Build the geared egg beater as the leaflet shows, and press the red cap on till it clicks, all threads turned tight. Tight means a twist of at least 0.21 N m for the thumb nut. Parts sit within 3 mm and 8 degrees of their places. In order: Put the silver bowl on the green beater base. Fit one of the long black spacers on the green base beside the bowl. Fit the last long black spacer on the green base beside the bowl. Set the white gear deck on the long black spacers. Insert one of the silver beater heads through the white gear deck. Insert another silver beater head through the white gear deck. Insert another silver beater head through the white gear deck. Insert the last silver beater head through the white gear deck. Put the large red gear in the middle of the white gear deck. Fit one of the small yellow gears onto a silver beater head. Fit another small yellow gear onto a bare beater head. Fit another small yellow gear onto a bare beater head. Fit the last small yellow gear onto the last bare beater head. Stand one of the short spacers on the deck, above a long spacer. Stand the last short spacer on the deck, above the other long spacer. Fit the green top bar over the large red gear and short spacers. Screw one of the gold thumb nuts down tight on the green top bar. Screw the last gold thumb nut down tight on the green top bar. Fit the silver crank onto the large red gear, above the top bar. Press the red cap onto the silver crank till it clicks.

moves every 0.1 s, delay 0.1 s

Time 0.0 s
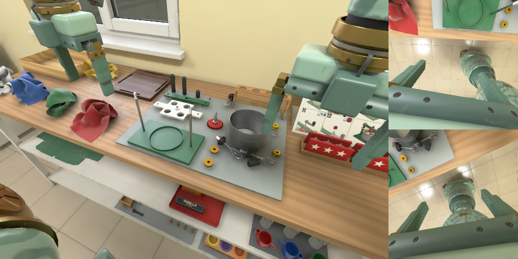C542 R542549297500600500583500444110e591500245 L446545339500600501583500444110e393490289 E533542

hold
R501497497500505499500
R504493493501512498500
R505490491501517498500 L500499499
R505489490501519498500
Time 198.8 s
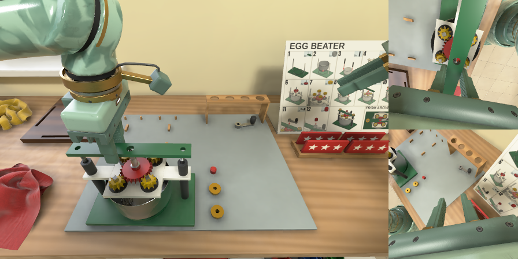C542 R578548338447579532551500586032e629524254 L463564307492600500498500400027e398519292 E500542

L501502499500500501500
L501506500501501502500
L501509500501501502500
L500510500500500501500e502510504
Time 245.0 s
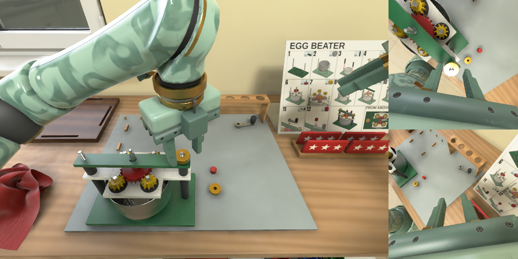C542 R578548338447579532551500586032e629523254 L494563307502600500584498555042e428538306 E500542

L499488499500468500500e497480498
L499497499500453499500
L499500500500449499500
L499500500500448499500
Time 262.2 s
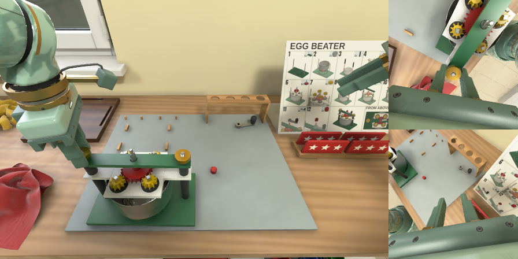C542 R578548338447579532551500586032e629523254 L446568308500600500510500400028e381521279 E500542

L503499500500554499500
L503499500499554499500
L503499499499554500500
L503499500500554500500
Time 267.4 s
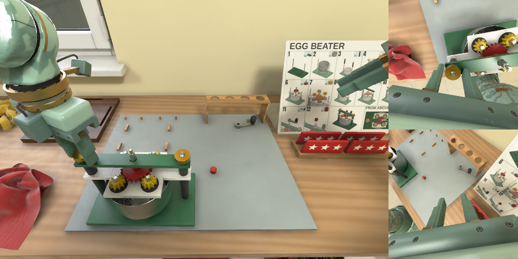C542 R578549338447579532551500586032e629523254 L446568308501600500597499478038e384502272 E500542

L500500499501447500500e500500500
L500500500501446500500e500498499
L500499500501446500500e500500500
L500499500501450500500
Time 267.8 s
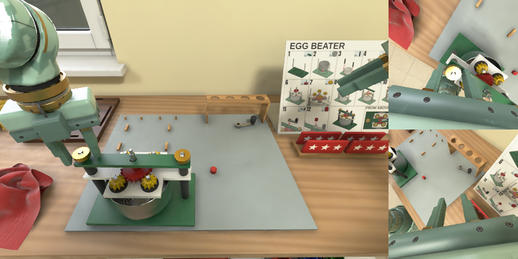C542 R578549338447579532551500586032e629523254 L446568308501600500583499555038e385502272 E500542

L500500499500469499500
hold
L500499499500499500500
L499499500500500500480
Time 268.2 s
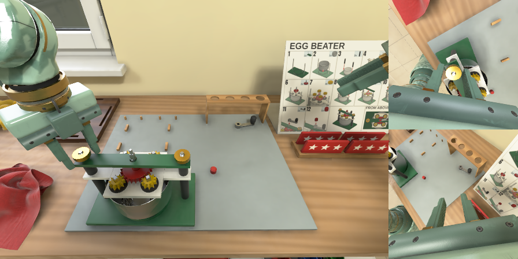C542 R578548338447579532551500586032e629523254 L447568308501600500565499576038e385500271 E500542

hold
L500500499
hold
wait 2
L500500499500523500500
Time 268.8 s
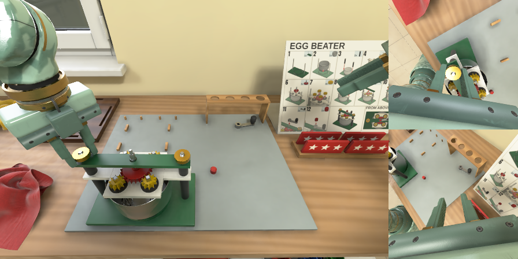C542 R578549338447579532551500586032e629523254 L447568308501600500565499576029e385500271 E500542

L500500499500545500500
L500500499500553500500
L501500499499554500500
L501500499499554500500
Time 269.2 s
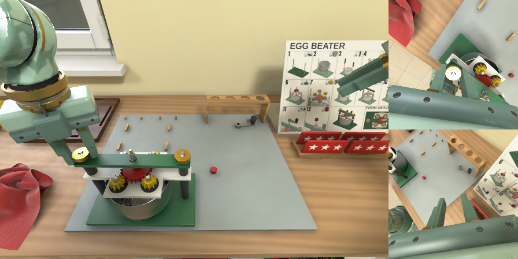C542 R578549338447579532551500586032e629523254 L446568308501600500597499523029e383507274 E500542

L501500499499554500500
L501500499500554500500
L501500499500554500500
L501500499499554500500
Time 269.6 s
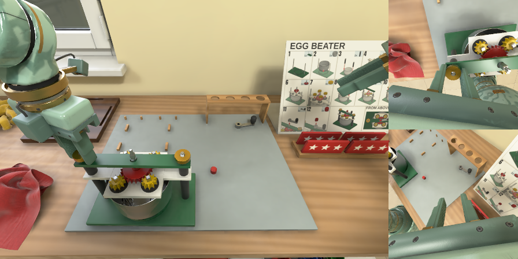C542 R578548338447579532551500586032e629523254 L446568308501600500584499446029e381514276 E500542

L502500499499553500500
L502500499500553500500
L502500499500554500500
L502500499499554500500
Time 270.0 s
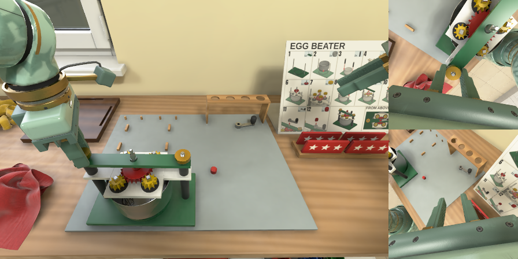C542 R578548338447579532551500586032e629523254 L446568308501600500520500402029e381520278 E500542

L502500500499554500500
L503499500499553500500
L503499500500554500500
L503499500500554500500
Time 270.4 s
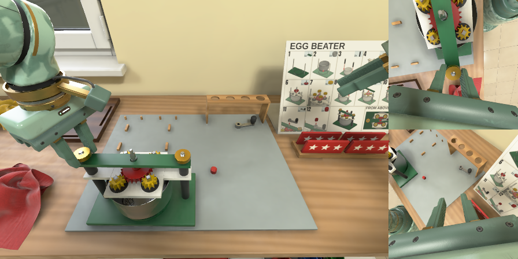C542 R578548338447579532551500586032e629523254 L446568308501600500443500418029e381527281 E500542

L503499500499554500500
L503499500499554500500
L503499500500553500500
L503499500500553500500
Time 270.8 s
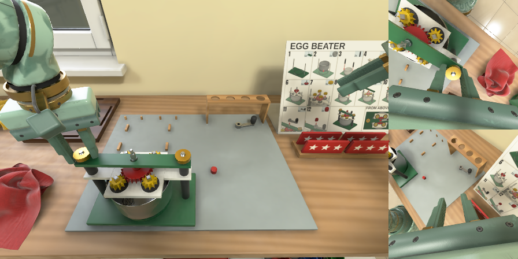C542 R578548338447579532551500586032e629523254 L446568308501600500401501485029e382533283 E500542

L503499500500554500500e503505503
L503499500500554500500e502498501
L503499500500553500500e500499500
L503499500500553500500e502498501
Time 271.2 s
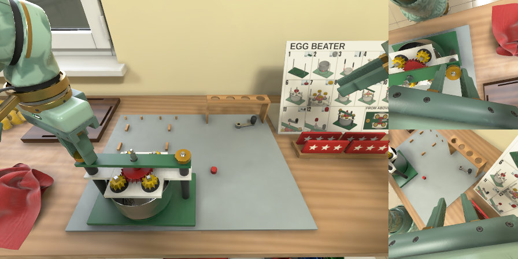C542 R578548338447579532551500586032e630523254 L446568308501600500421501561029e382535283 E500542

L503499500500554500500e501500501
L503499500500554500500e502503502
L503499500500554500500
L503499500500553500500
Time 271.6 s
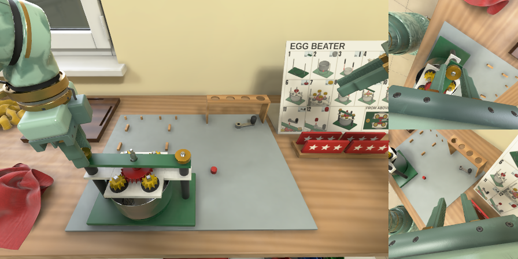C542 R578549338447579532551500586032e629523254 L446568308501600500489500599029e382536284 E500542

L503499500500550500510
L503499501500531500509
L503499501500511500500
hold
